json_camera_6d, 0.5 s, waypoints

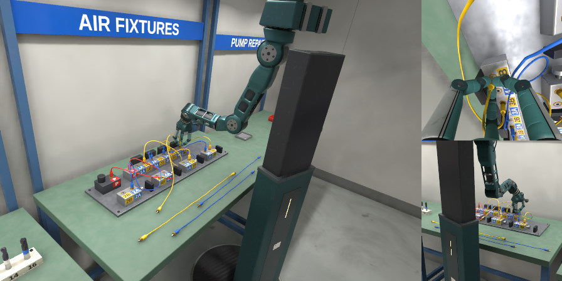R -172 14 1491, -25 86 45, 8 48 -87, 5, tips 0 -10 151, 8 5 149, -12 7 151. Base. Camera 730, 12 -90 -41
{"arm": {"position": [-0.172, 0.014, 1.491], "rotation": [0.965, 0.181, 0.190, 0.083, 0.477, -0.875], "gripper": 0.005, "thumb": [0.000, -0.010, 0.151], "index": [0.008, 0.005, 0.149], "middle": [-0.012, 0.007, 0.151]}, "base": [0.000, 0.000, 0.000]}

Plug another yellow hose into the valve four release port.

{"arm": {"position": [-0.174, 0.031, 1.499], "rotation": [0.966, 0.177, 0.187, 0.083, 0.473, -0.877], "gripper": 0.032, "thumb": [0.000, 0.018, 0.131], "index": [-0.024, -0.014, 0.119], "middle": [0.024, -0.013, 0.119]}, "base": [0.000, 0.000, 0.001]}
